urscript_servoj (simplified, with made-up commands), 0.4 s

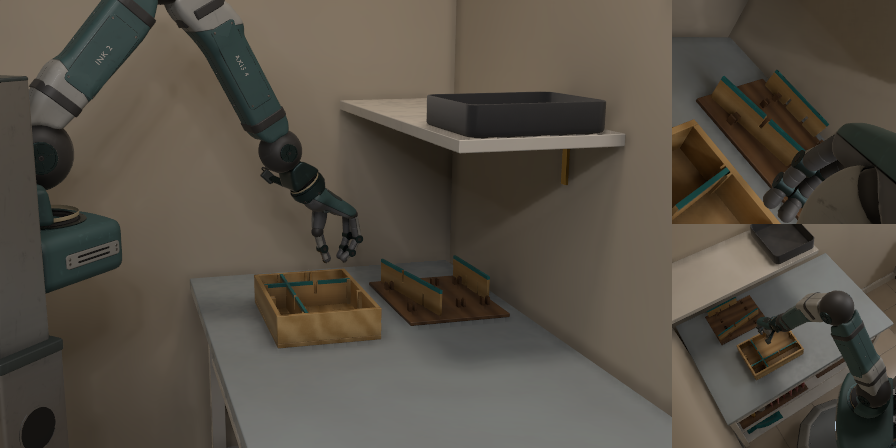R joints 34 32 120 -9 4, 504 -277 925, 3 3 -100, 80 -60 0, 16, tips 15 31 124, 24 62 125, 6 62 125. Torso joints 673. Base. Camera -907 -1031 1350, 86 46 -22, 47 -88 0
servoj([0.5912, 0.5507, 2.0987, -0.1572, 0.0653])
rq_move(212)
set_thumb([0.015, 0.031, 0.124])
set_index([0.024, 0.062, 0.125])
set_middle([0.006, 0.062, 0.125])
set_torso([0.673])
set_base([0.000, 0.000, 0.0000])

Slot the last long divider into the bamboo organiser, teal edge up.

servoj([0.5752, 0.7739, 1.7021, 0.0166, 0.1135])
rq_move(211)
set_index([0.024, 0.062, 0.126])
